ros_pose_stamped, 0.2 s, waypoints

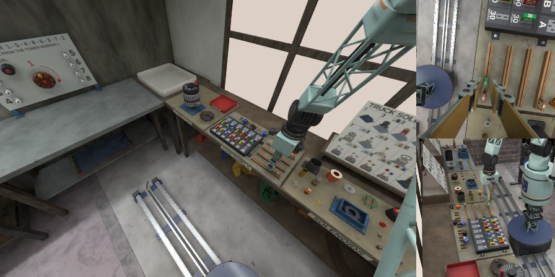R 562 319 56, 0 0 -100, 100 -1 0, 22. Base. Camera 35 266 711, 47 48 -74, 71 -70 0
pose: {position: {x: 0.5618, y: 0.3188, z: 0.0563}, orientation: {x: -0.709, y: -0.705, z: 0.000, w: 0.002}}
gripper: {position: 0.0225}
base: {forward: 0.0000, left: 0.0000, turn_left: 0.000}

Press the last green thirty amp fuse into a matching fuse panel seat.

pose: {position: {x: 0.5618, y: 0.3188, z: 0.0558}, orientation: {x: -0.709, y: -0.705, z: 0.001, w: 0.001}}
base: {forward: 0.0000, left: -0.0002, turn_left: 0.000}
